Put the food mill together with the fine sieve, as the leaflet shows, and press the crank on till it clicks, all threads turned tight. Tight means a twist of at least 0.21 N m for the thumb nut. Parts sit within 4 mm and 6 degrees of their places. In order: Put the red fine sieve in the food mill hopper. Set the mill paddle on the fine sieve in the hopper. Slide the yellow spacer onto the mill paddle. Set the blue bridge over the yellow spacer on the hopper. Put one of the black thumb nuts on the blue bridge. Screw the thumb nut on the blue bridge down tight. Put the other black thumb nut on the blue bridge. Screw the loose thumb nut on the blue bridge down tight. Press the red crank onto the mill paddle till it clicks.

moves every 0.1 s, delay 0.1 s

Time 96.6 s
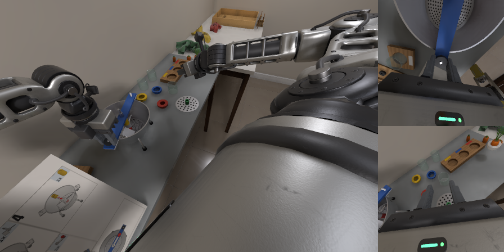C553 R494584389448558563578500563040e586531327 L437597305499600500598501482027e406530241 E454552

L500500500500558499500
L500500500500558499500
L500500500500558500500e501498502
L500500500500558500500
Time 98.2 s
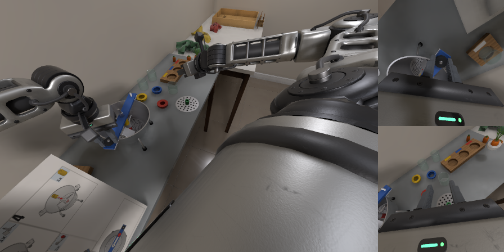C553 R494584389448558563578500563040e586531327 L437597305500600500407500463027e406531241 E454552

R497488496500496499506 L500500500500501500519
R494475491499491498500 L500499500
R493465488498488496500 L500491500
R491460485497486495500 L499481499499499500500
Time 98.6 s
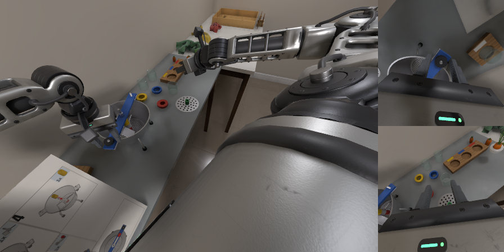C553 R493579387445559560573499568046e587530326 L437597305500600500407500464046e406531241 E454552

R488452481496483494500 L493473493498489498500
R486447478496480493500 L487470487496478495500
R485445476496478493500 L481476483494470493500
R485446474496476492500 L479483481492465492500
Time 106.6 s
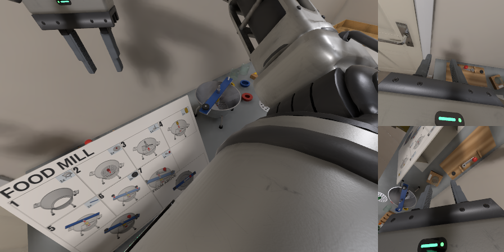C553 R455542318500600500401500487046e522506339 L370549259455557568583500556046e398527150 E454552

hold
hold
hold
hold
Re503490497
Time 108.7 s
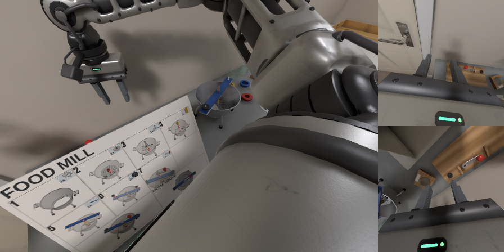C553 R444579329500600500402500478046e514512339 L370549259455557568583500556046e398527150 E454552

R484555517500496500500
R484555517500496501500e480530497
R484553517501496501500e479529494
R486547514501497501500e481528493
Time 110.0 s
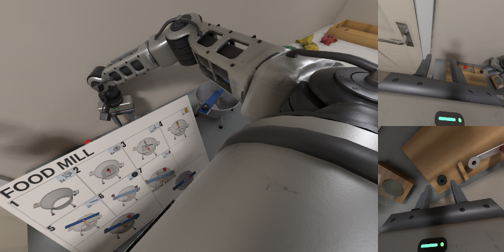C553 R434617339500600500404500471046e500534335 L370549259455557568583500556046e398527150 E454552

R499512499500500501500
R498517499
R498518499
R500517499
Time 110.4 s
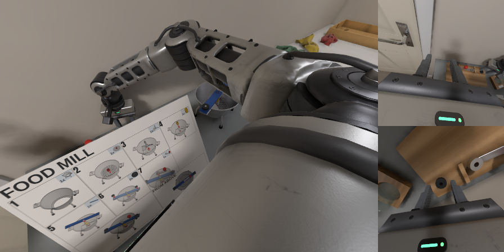C553 R434623339500600500404500471046e500537334 L370549259455557568583500556046e398527150 E454552

R500513500
R500507500
hold
hold
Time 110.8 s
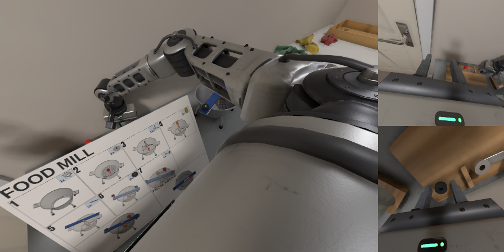C553 R434628339500600500404500471046e498540333 L370549259455557568583500556046e398527150 E454552

R500500501501500500472
hold
R500500500500500500500
hold
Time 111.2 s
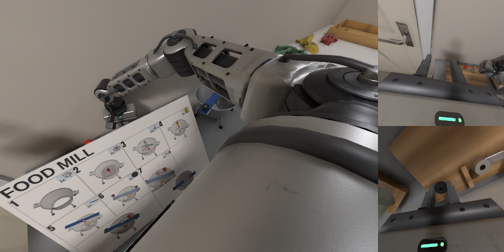C553 R434628339500600500404500471027e498540333 L370549259455557568583500556046e398527150 E454552

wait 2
R500491500
R502481501
R513472506500502500500
R527469512500504500500
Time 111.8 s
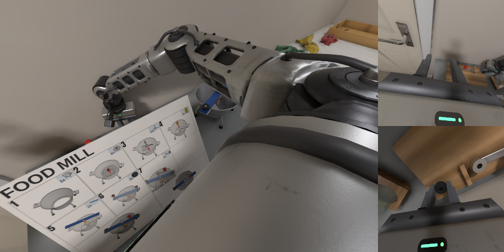C553 R434624339499600501404500471027e500538334 L370549259455557568583500556046e398527150 E454552

R541472519500506500500
R550479524499507500500e549480518
R554482525499508499500e551482513
R554482525500508499500e552485509 Le500502500
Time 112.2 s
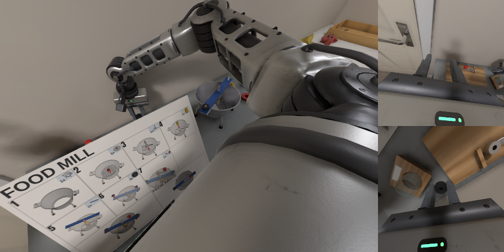C553 R450613347499600501402499479027e517529342 L370550259455557568583500556046e398527150 E454552

R554483525500508499500e554489505
R553481526500508500500
R554484525500508500500
R552483525500508499500
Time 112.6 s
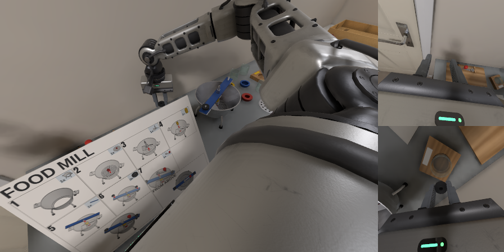C553 R474604358499600501400499491027e540523345 L370549259455557568583500556046e398527150 E454552

R553483525500508499500
R554482525500508500500
R553482525500508500500
R552483525500507499500
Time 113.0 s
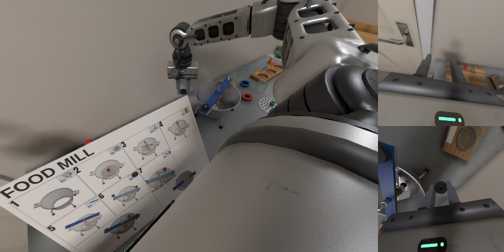C553 R497596369499600501400499503027e562523341 L370549259455557568583500556046e398527150 E454552

R552483525500507499500
R553483525500508499500
R554482525500508500500
R554482525500508500500
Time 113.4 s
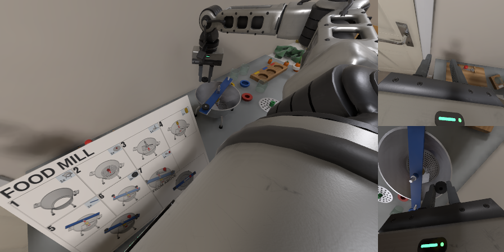C553 R523588381500600500401499516027e579527333 L370549259455557568583500556046e398527150 E454552

R552483525501508499500
R548487523501507499500
R536499517500506499500
R523511511500504499500
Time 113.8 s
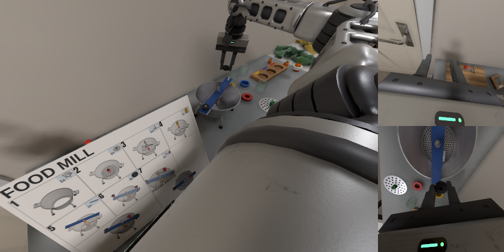C553 R543582391499600501403499526027e583528330 L370549259455557568583500556046e398527150 E454552

R511515506
R503514502
R499511500
R499509500
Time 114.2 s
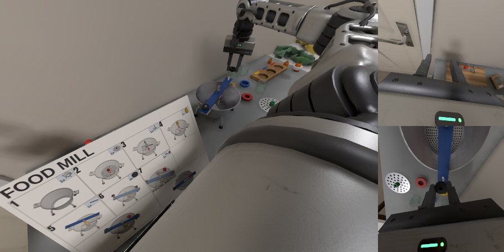C553 R550587394500600501404500529027e583529330 L370549259455557568583500556046e398527150 E454552

hold
hold
hold
hold
hold
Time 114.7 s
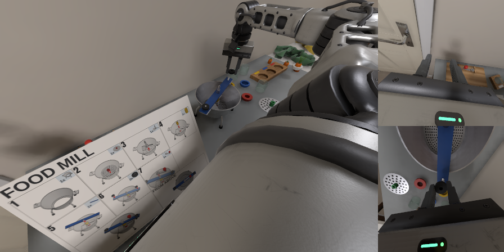C553 R549589394500600501404500529027e583529330 L370549259455557568583500556046e398527150 E454552

hold
hold
R497500501500500501500
R495500502
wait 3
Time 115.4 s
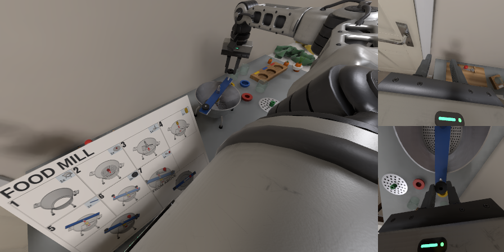C553 R548589394499600501404499529027e582529330 L370549259455557568583500556046e398527150 E454552

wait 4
R500504500
R500509501
R500510501499500499500
R500508500
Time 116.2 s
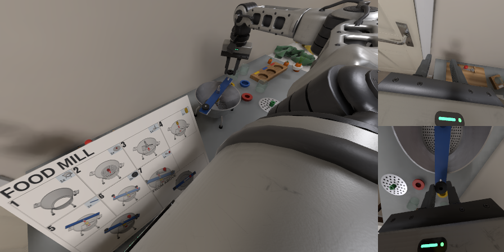C553 R548592394500600501404500529027e582529331 L370549259455557568583500556046e398527150 E454552

R500508500500500500500
R500509500
R500509500
R500507500
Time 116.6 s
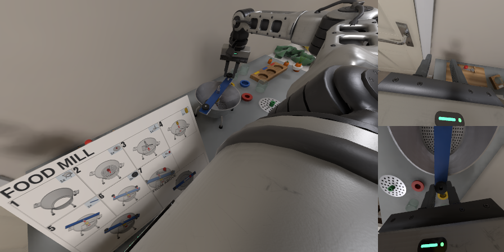C553 R548595394500600500404500529027e581529331 L370549259455557568583500556046e398527150 E454552

R500504500
hold
R500501500
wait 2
R500501500500524500500
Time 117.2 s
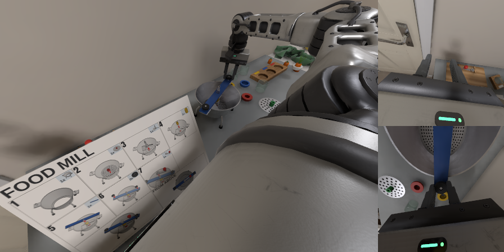C553 R548597395500600500404500529027e581529331 L370549259455557568583500556046e398527150 E454552

R500501500500548500500
R500501500500557500500
R500501500500558500500
R500501500500557500500
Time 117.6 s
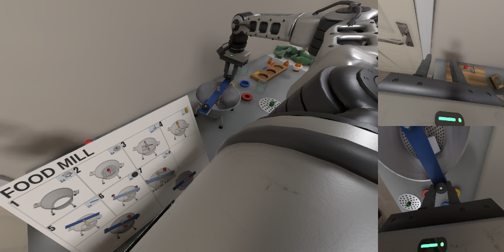C553 R548597395500600500443500583027e581530331 L370549259455557568583500556046e398527150 E454552

R500501500500557500500
R500501500500558500500
R500501500500558500500
R500501500500558500500
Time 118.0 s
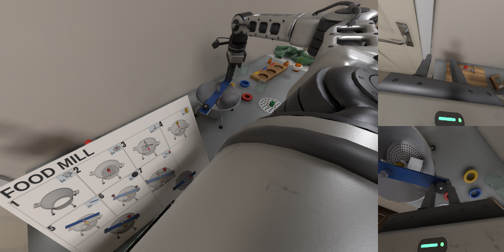C553 R548597395500600500526500597027e581530331 L370549259455557568583500556046e398527150 E454552

R500501500500558500500
R500501500500557500500
R500501500500557500500e499497500
R500501500500558500500
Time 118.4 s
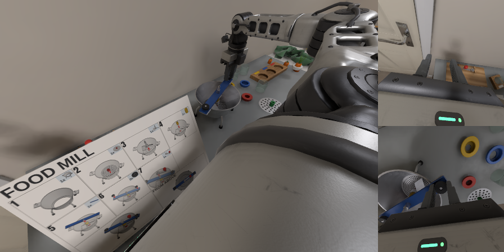C553 R548597395500600500585500552027e581530331 L370549259455557568583500556046e398527150 E454552

R500501500500558500500
R500501500500557500500
R500501500500557500500
R500501500500558500500
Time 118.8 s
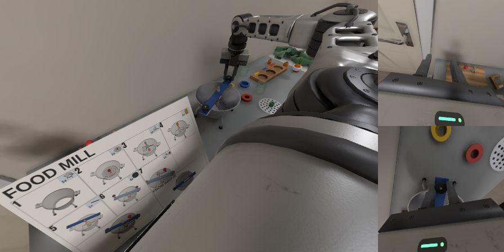C553 R548598395500600500595500469027e581530332 L370550259455557568583500556046e398527150 E454552

R500501500500558500500
R500501500500558500500
R500501500500557500500
R500501500500557500500
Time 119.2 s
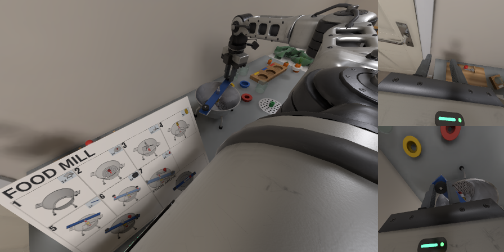C553 R548598395500600500538500407027e581531331 L370550259455557568583500556046e398527150 E454552

R500501500500558500500
R500501500500558500500
R500501500500554500500
R500501500500534500500
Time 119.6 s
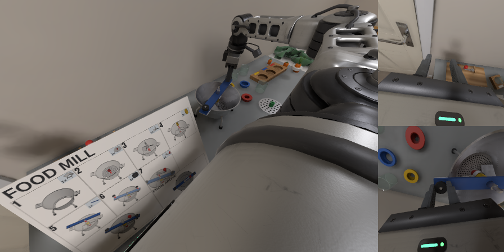C553 R548598395500600500446500416027e581531331 L370550259455557568583500556046e398527150 E454552

hold
hold
hold
R500501500500500500511
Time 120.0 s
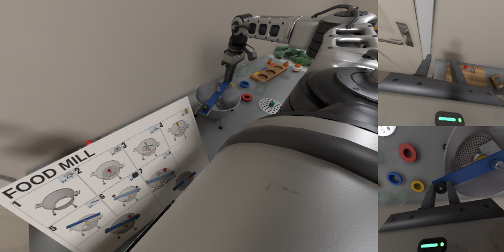C553 R548598394500600500430500429027e581531331 L370550259455557568583500556046e398527150 E454552

hold
hold
hold
R500499500500488500500
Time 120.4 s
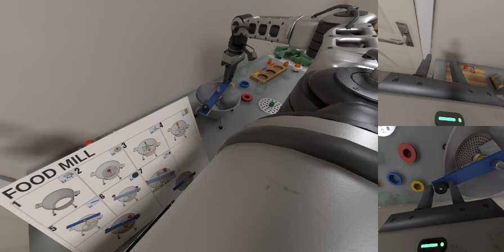C553 R548598394500600500430500429038e581531331 L370550259455557568583500556046e398527150 E454552

R500499500500466500500
R500499500500451500500
R500500500500447500500
R500500500500446500500
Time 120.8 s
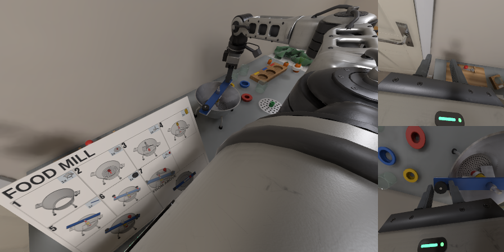C553 R548598394500600500476500403038e581531331 L370550259455557568583500556046e398527150 E454552

R500500500500446500500
R500500500500446500500
R500500500500447500500
R500500500500447500500
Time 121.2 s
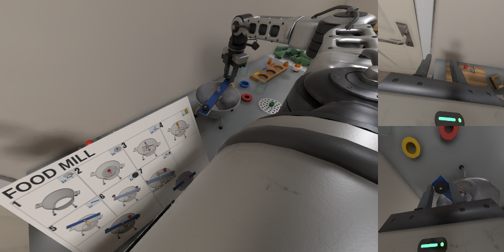C553 R548598394500600500562500421038e581531331 L370550259455557568583500556046e398527150 E454552

R500500500500446500500
R500500500500446500500
R500500500500446500500
R500500500500446500500
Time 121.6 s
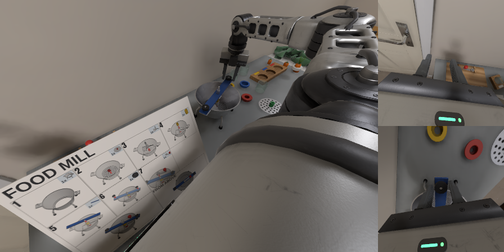C553 R548598394500600500600500490038e581532331 L370550259455557568583500556046e398527150 E454552

R500500500500446500500
R500500500501446500500
R500500500500446500500
R500500500500447500500
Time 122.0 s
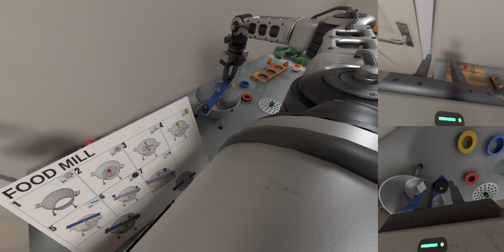C553 R548598394500600500582500558038e581532331 L370550259455557568583500556046e398527150 E454552

R499500500500447500500
R500500500500446500500
R500500500500446500500
R500500500500446500500e499496500 Le501500500
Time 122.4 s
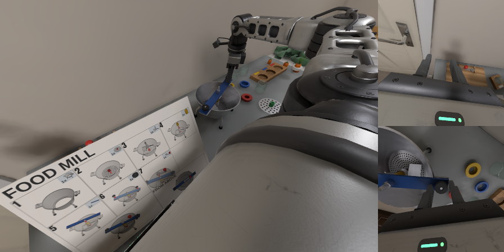C553 R548598394500600500515500599038e581532331 L370550259455557568583500556046e398527150 E454552

R500500500500446500500
R500500500500447500500
R500501500500447500500
R500500500500458500500
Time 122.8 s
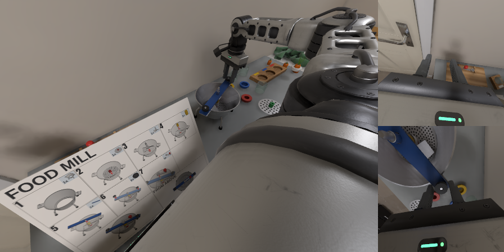C553 R548599394500600500431500573038e581532331 L370551259455557568583500556046e398528150 E454552

R500500500499479500500
hold
R500500500500500500500
hold
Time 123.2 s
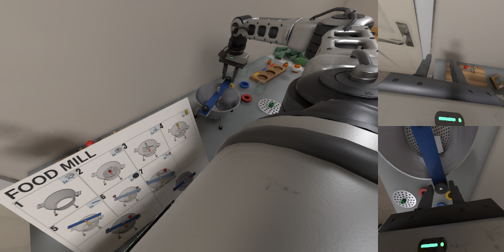C553 R548599394500600500419500559038e581532331 L370551259455557568583500556046e398528150 E454552

hold
hold
R500500500500500500480
hold
hold
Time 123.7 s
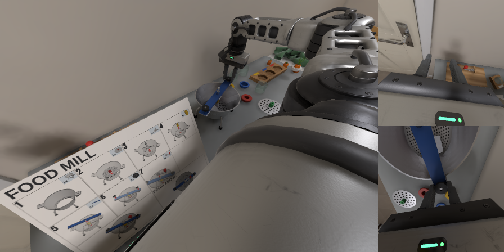C553 R548599394500600500419500559028e581532331 L370551259455557568583500556046e398528150 E454552

hold
R500500500500504500500
R500500500500523500500
R500500500500543500500
R500500500500552500500
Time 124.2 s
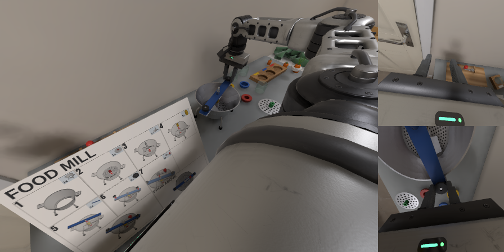C553 R548599394500600500435500576028e581532331 L370551259455557568583500556046e398528150 E454552

R500500500500553500500
R500500500500554500500
R500500500500554500500
R500500500500554500500
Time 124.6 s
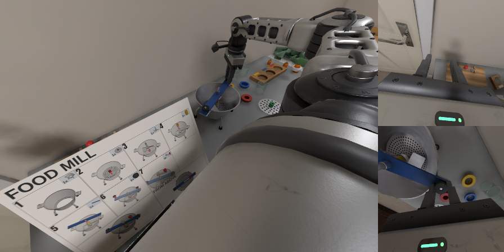C553 R548599394500600500510500600028e581532331 L370551259455557568583500556046e398528150 E454552

R500500500500554500500
R500500499500554500500
R500500499500554500500
R500500499500554500500
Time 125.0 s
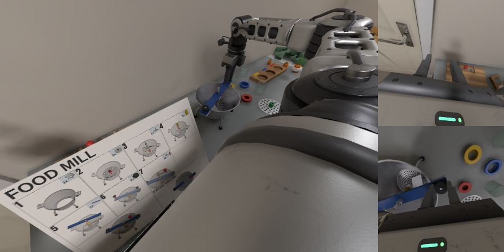C553 R548599394500600500579500562028e581533331 L370551259455557568583500556046e398528150 E454552

R500500499500553500500
R500500499500553500500
R500500499500554500500
R500500499500554500500
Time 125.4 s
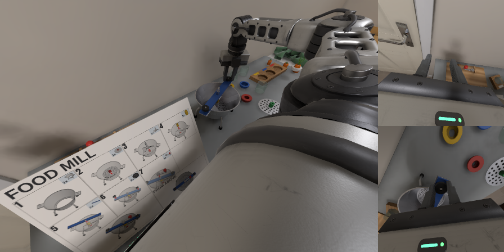C553 R548599395500600500599500486028e581533331 L370551259455557568583500556046e398528150 E454552

R500500499500554500500
R499500499500554500500
R499500499500554500500
R499500499500554500500
